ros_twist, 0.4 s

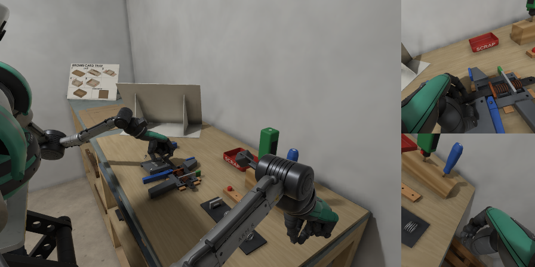R 546 -440 123, 0 1 -100, 100 0 0, 0, tips 15 41 124, 23 50 125, 6 50 125, -10 41 61, -21 40 54. L 490 98 53, 5 -33 -94, -99 -15 0, 9, tips 18 -30 106, 18 -64 108, 6 -43 75, -9 -40 66, -21 -39 60. Base. Camera 188 -630 508, 50 77 -40, 84 -54 0

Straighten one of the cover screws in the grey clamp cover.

right_twist: {linear: {x: 0.000, y: 0.000, z: 0.000}, angular: {x: 0.00, y: 0.00, z: 0.00}}
right_gripper: {position: 0.000}
right_thumb: {thumb_x: 0.000, thumb_y: 0.000, thumb_z: 0.000}
right_index: {index_x: 0.000, index_y: 0.000, index_z: 0.000}
right_middle: {middle_x: 0.000, middle_y: 0.000, middle_z: 0.000}
right_ring: {ring_x: 0.000, ring_y: 0.000, ring_z: 0.000}
right_little: {little_x: 0.000, little_y: 0.000, little_z: 0.000}
left_twist: {linear: {x: -0.001, y: -0.003, z: -0.025}, angular: {x: 0.05, y: -0.07, z: -0.16}}
left_gripper: {position: 0.009}
left_thumb: {thumb_x: 0.000, thumb_y: 0.000, thumb_z: 0.000}
left_index: {index_x: 0.000, index_y: 0.000, index_z: 0.000}
left_middle: {middle_x: 0.000, middle_y: 0.000, middle_z: 0.000}
left_ring: {ring_x: 0.000, ring_y: 0.000, ring_z: 0.000}
left_little: {little_x: 0.000, little_y: 0.000, little_z: 0.000}
cmd_vel: {linear: {x: 0.000, y: 0.000}, angular: {z: 0.000}}
